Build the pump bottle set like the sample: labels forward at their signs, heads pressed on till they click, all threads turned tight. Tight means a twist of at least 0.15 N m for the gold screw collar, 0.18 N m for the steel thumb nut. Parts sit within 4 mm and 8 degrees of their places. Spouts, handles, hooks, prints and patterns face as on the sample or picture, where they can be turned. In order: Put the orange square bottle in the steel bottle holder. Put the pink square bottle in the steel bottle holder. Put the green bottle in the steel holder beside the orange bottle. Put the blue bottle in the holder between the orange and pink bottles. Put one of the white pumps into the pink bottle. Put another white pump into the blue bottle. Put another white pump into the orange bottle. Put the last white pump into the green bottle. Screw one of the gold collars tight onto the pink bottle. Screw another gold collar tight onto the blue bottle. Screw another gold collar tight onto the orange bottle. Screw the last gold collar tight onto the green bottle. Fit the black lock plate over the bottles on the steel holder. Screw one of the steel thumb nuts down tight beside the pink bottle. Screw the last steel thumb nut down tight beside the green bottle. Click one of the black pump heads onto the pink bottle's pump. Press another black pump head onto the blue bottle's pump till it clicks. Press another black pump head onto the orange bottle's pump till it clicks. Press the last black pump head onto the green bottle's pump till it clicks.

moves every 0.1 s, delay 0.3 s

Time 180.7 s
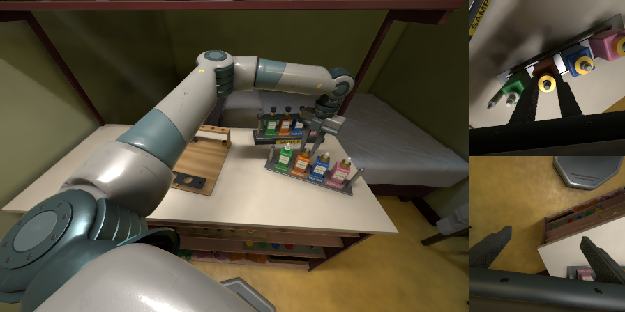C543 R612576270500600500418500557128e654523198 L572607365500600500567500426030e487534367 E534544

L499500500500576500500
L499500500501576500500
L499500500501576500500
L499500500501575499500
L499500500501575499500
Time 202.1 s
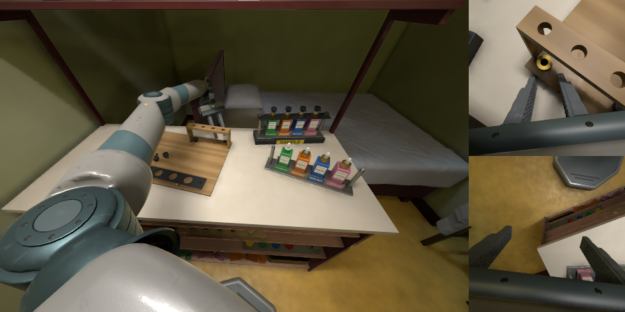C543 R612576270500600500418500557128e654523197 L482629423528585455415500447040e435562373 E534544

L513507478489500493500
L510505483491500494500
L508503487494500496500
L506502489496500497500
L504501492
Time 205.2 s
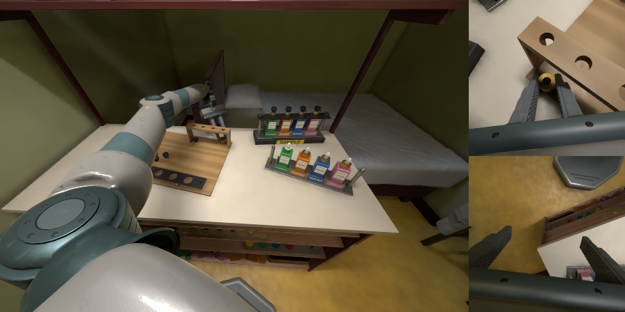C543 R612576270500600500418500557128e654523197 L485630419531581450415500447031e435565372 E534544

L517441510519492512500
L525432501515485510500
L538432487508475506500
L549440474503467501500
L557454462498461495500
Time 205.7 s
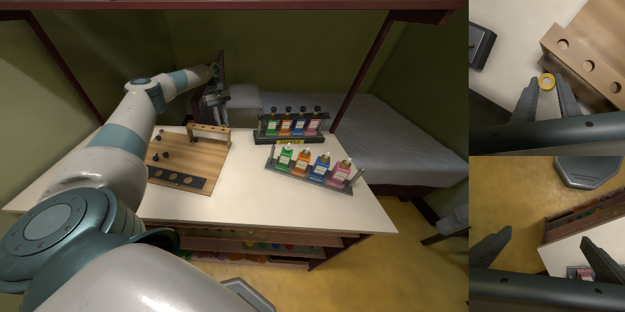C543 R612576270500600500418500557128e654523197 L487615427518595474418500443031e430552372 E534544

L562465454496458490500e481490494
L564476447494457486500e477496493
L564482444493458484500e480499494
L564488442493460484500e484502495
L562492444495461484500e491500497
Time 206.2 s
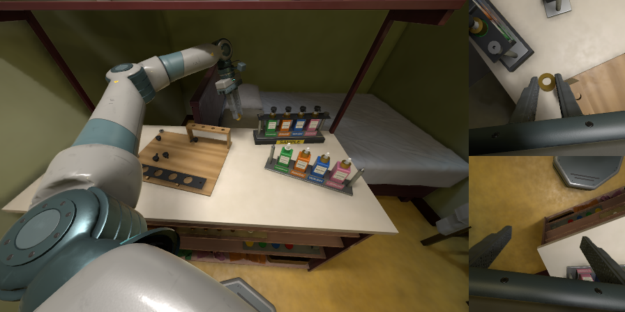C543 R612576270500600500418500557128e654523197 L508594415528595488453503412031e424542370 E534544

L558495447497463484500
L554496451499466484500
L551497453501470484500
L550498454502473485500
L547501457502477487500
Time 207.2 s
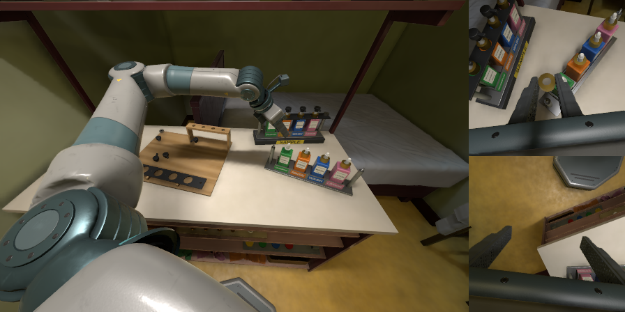C543 R612576270500600500418500557128e654523198 L551592378558577526540501408031e426541371 E534544

hold
hold
hold
hold
hold
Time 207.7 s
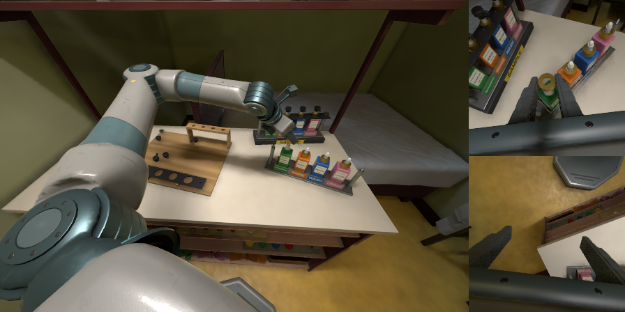C543 R612576270500600500418500557128e654523198 L557595373560574530545500411031e434543373 E534544

L499500500
L499500501
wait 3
L498509499
L497519498
L497522498
L497517499
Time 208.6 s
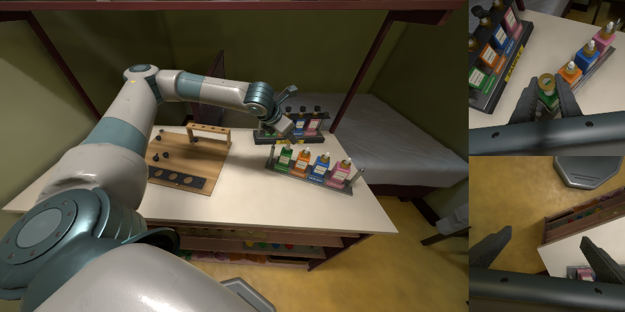C543 R612576270500600500418500557128e654523198 L557595373560574530545500411031e434543373 E534544

L498509499
hold
hold
hold
L500501499
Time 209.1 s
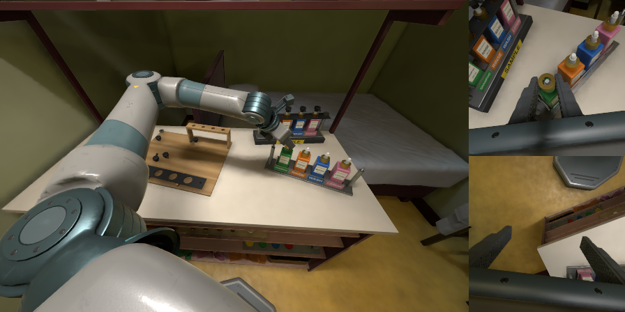C543 R612576270500600500418500557128e654523197 L556602373560574530545500411031e433547373 E534544

L500502498
L500503498
L499503498
L500503499
L500502499
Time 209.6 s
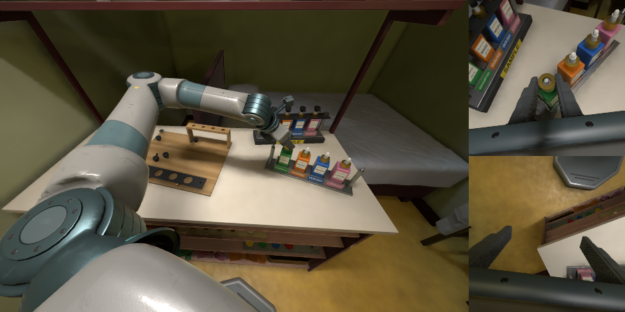C543 R612576270500600500418500557128e654523198 L556603373560574530545500411031e433548373 E534544

L500501499
L500501499
L499503499
L499504499
hold
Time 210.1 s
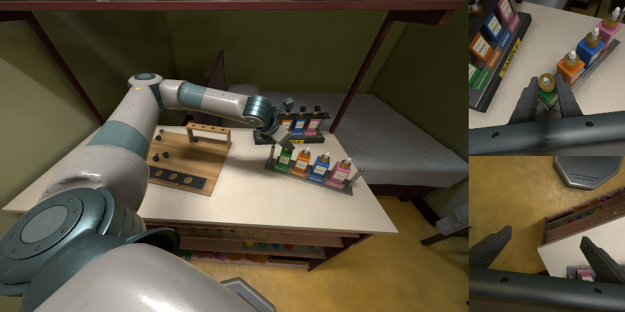C543 R612576270500600500418500557128e654523198 L556604373560574530545500411031e434549373 E534544

hold
hold
L500501499500500500510
L500501499500500500508
hold
L499499500
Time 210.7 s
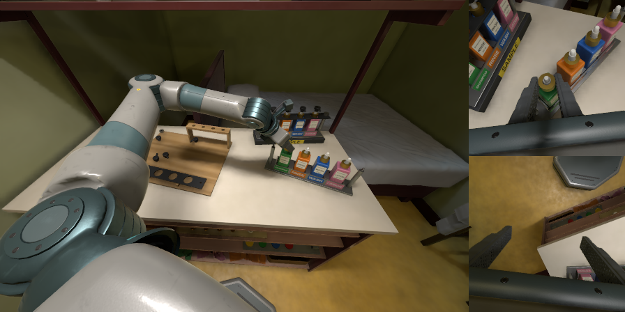C543 R612576270500600500418500557128e654523198 L556605373560574530545500411031e434549373 E534544

L499499500498500505500
L499499500493500514500e525476502
L500500500489500522500
L499500499486500527500
L499500498485500529500
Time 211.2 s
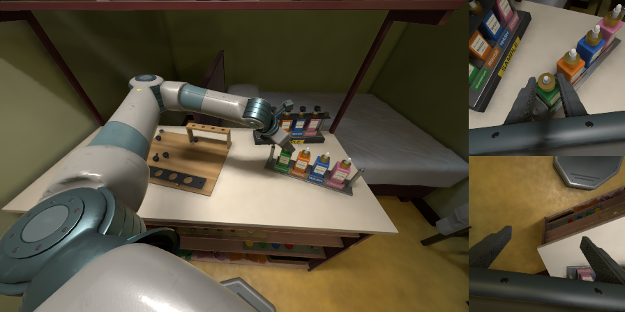C543 R612576270500600500418500557128e654523198 L556605373559575530545500411039e434549373 E534544

L498501497485500529500
L498501497485500529500
L497500497485500529500
L498500497487500525500
L498499497
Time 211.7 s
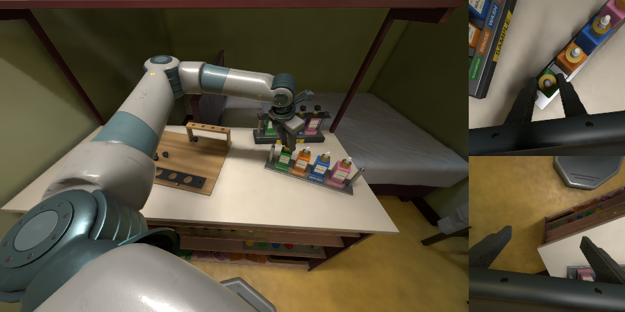C543 R612575270500600500418500557128e654523198 L556606373530594515545500411039e452537374 E534544

hold
hold
hold
hold
L499499500500477500500
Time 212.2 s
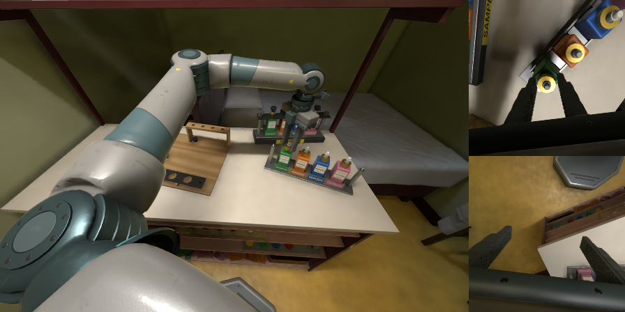C543 R612575270500600500418500557128e653523197 L556606372501600500545500411039e469534372 E534544

L499499500500454500500e503494499
L499499500500435500500
L499498499500428500500
L498499499500426500500
L498499499500432500500
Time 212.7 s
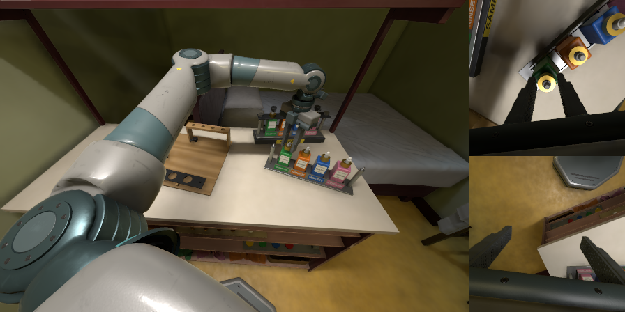C543 R612575270500600500418500557128e654523197 L556606372500600500561500421039e470533372 E534544

L498499500500471500500
L499499500500515500481e502501500
L499499500500550500500
L499500500500566500500
L499500499500572500500
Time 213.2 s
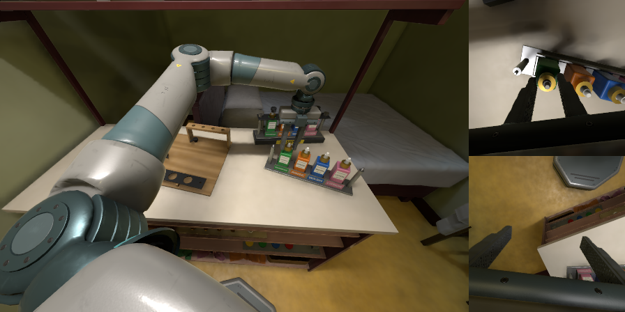C543 R612576270500600500418500557128e654523197 L555606372500600500600500498039e470531371 E534544

L499500499500574500500
L499500499500574499500
L499500499500574499500e501507501
L499500499499574500500
L499500499499575500500
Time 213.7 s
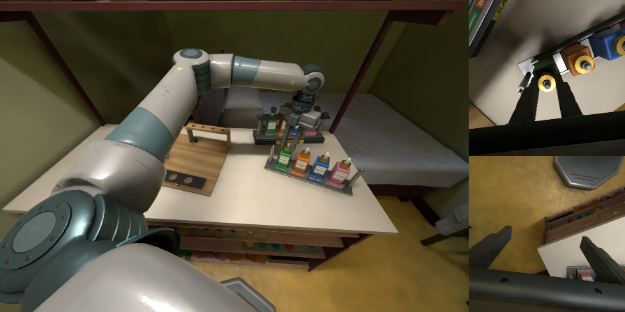C543 R612576270500600500418500557128e654523197 L555607372499600500567501426030e471534372 E534544

L500500499499575500500
L499500499499575500500
L499500499499574500500
L499500500499574500500e500508501
L499500499499574500500
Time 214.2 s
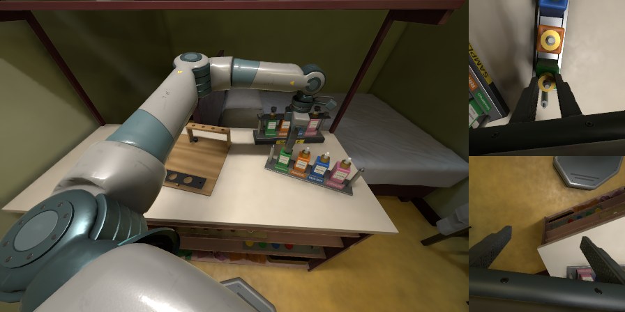C543 R612576270500600500418500557128e654523197 L555607373499600501471500404030e470536372 E534544

L499500499500574500500
L499500499500575500500
L499500500500575500500e503504500
L499500500499575500500
L499500500500574500500
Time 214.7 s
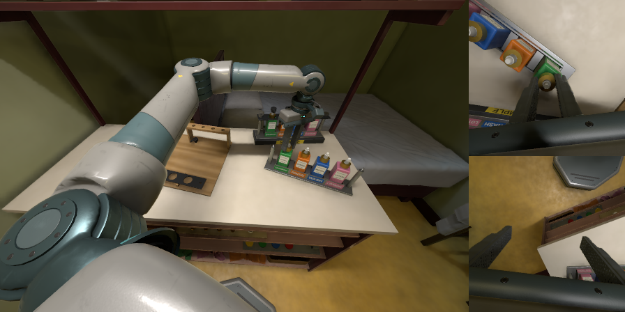C543 R612576270500600500418500557128e654523197 L556607373500600500403500475030e470539372 E534544

L499500500500574500500
L499500499500570500500
L499500499500552500500
hold
hold
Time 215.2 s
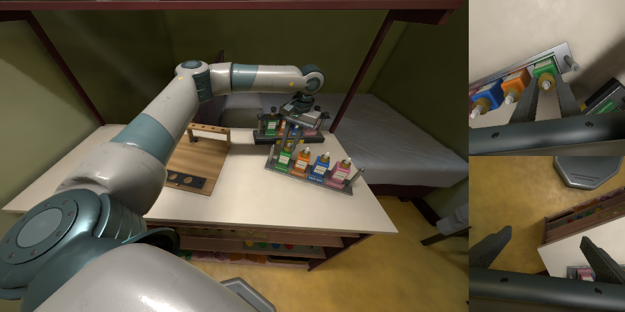C543 R612576270500600500418500557128e654523198 L556607373500600500429500570030e470541373 E534544

hold
hold
hold
L499500500500477500510
L499500500500454500509e503496499
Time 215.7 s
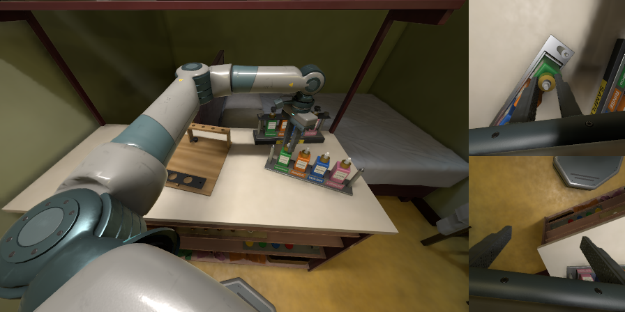C543 R612576270500600500418500557128e654523198 L556607373500600500466500594030e470542373 E534544

L499500500500436500500
L499498500500429499500
L499498499500426499500
L499498499500425499500
L499499499500425500500
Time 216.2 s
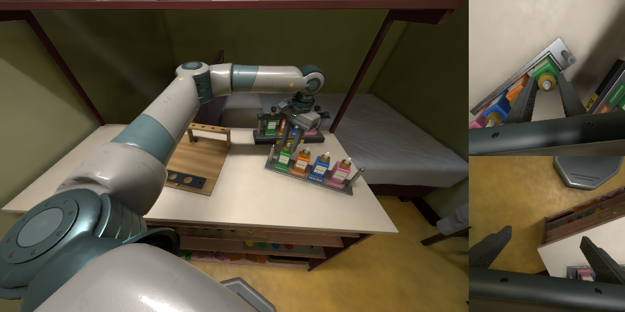C543 R612575270500600500418500557128e654523197 L556607373499600500434500575039e471541373 E534544

L499499500500425500500e503494499
L499499500500425500500
L499499500500425500500
L499499499500425500500
L498499499500425500500
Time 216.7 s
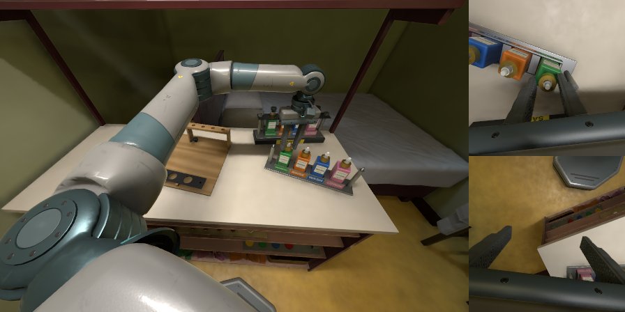C543 R612575270500600500418500557128e654523197 L556607373500600500401500483039e470539372 E534544

L498499499500425500500e501494499
L499499500500424499500
L499499500501424499500
L499499499501425500500
L499499499500425500500
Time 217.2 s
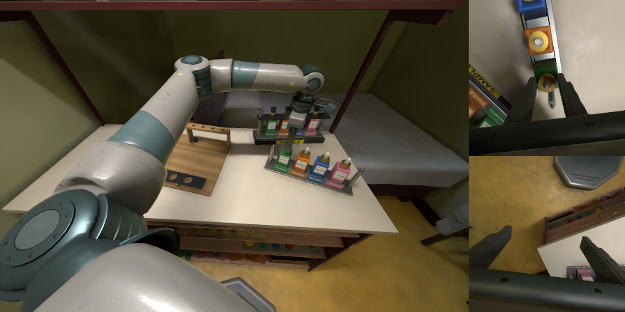C543 R612576270500600500418500557128e654523197 L556607373499600500465500406039e471537372 E534544

L499499499500425500500e503492498
L499499500500425500500
L498499500500425500500
L499499500500425500500
L498499499500432500500
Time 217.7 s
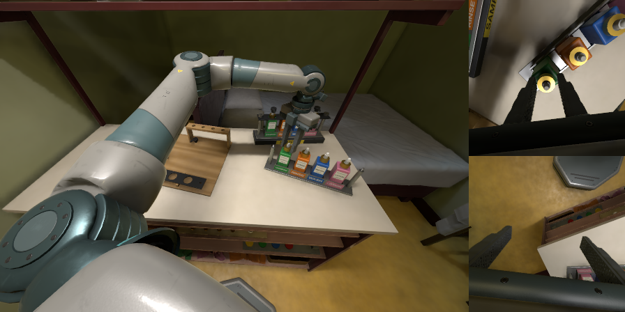C543 R612576270500600500418500557128e654523197 L556607373500600500563500422039e471534372 E534544

L499499499500471500500
L499499499500516500481e501502500
L499499499500551500500
L499500500500567500500
L499500500500573500500
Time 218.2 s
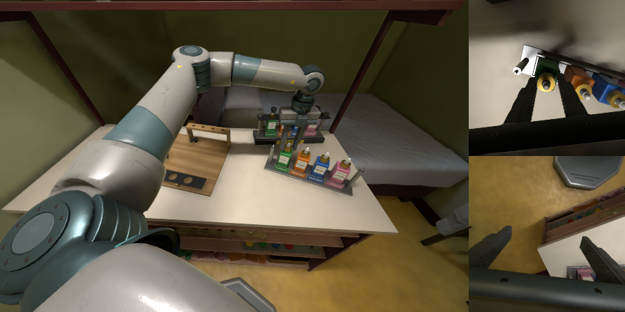C543 R612576270500600500418500557128e654523197 L556607373500600500600500503039e471532371 E534544

L498500500500575499500
L499500500500575499500e500507501
L499500500500575499500
L499500500500575500500
L499500500500576500500
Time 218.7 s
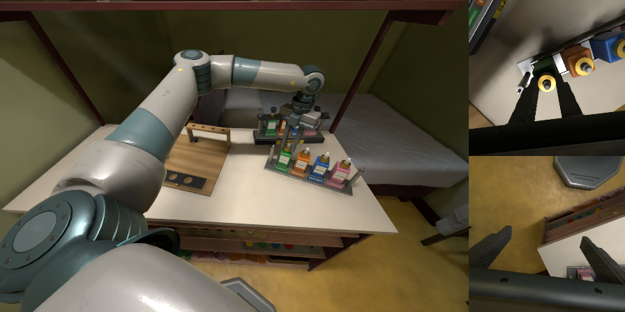C543 R612576270500600500418500557128e654523198 L556607373499600500570500428031e471534372 E534544

L499500500500576499500
L499500500500576499500
L499500500500575499500e500507501
L499500500500575499500
L499500500500575499500
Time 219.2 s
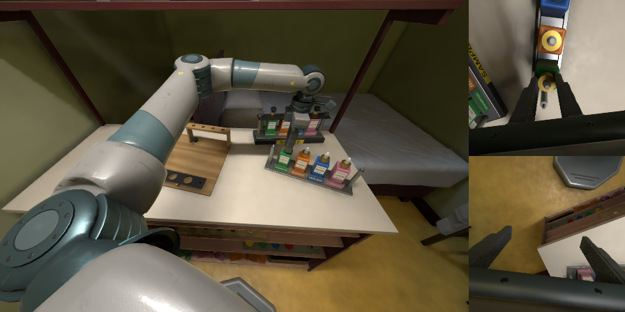C543 R612576270500600500418500557128e654523198 L556607373499600500473499404031e471537372 E534544

L499500499500576499500
L500500499500576499500e502504500
L500500499501576499500
L500500499500575499500
L499500499500575499500
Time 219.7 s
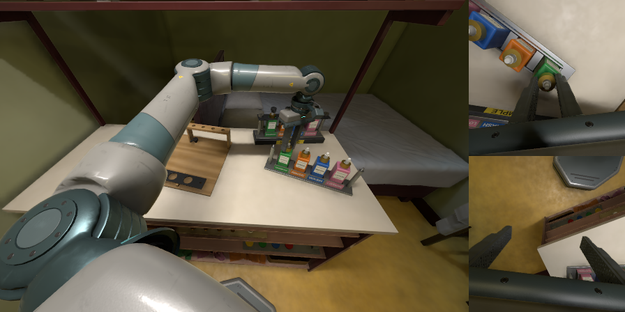C543 R612576270500600500418500557128e654523198 L555608373499600499403499474031e470540373 E534544

L499500499500575499500
L499500499500572499500
L499500499500553500500
hold
hold
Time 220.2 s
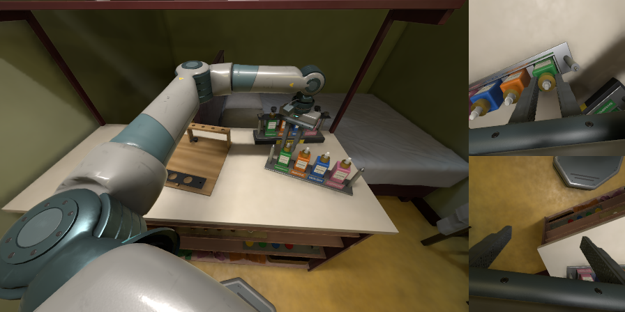C543 R612575270500600500418500557128e654523197 L555607373499600500429499571031e470541373 E534544

hold
L499499499499501499500
hold
hold
hold
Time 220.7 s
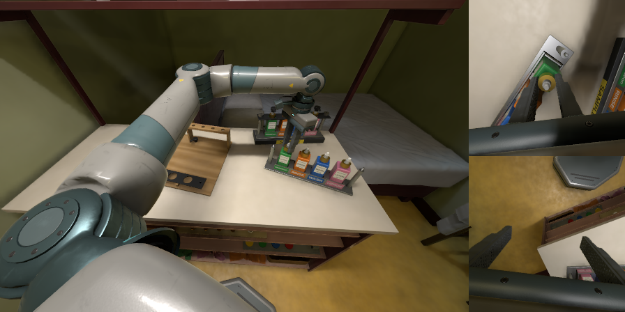C543 R612575270500600500418500557128e654523197 L555607373499600501468499595031e470542373 E534544

L499499499500477500510
L500499499500454500508e503495499
L499499500500435500500
L499499500500428499500
L499499500500426499500
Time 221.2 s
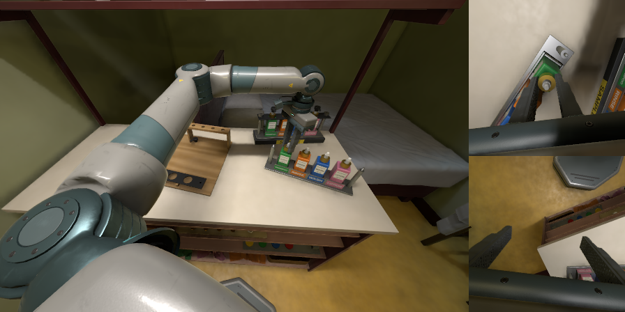C543 R612575270500600500418500557128e654523197 L555607373500600500464499593041e470542373 E534544

L499499499500425499500
L499499499500425499500
L499499499500425500500e502495499
L498499500500425500500
L498499500500424500500
